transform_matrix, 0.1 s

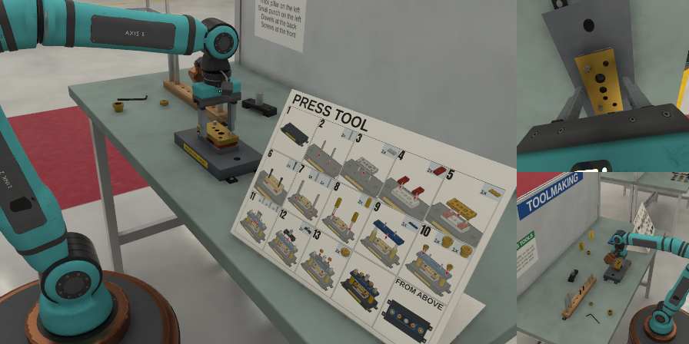R 410 -199 944, 0 0 -100, -92 40 0, 68. Base. Camera -460 -871 1418, 74 47 -48, 54 -84 3
matrix: -0.399 -0.917 -0.001 0.410 -0.917 0.399 -0.001 -0.199 0.001 0.001 -1.000 0.944; gripper: 0.068
base: 0.000 0.000 0.000

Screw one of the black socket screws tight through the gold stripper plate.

matrix: -0.400 -0.917 -0.001 0.411 -0.917 0.400 0.000 -0.198 0.000 0.000 -1.000 0.964
